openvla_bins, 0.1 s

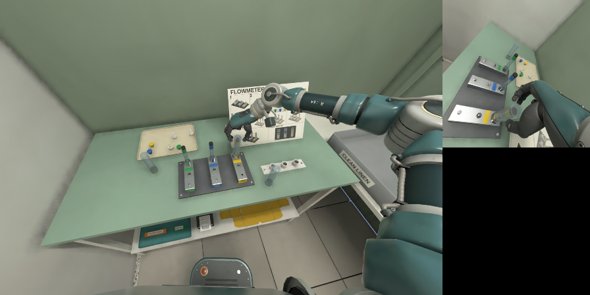R 70 -39 623, 0 64 77, -99 -10 9, 40, tips 15 19 124, 24 74 125, 7 74 125, -10 40 66, -22 39 60. Base. Camera 1477, 0 -64 -77

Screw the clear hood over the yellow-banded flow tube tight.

128 128 128 128 116 112 106 128 128 128 128 128 128 128 128 128 128 128 128 128 128 128 128 128 128
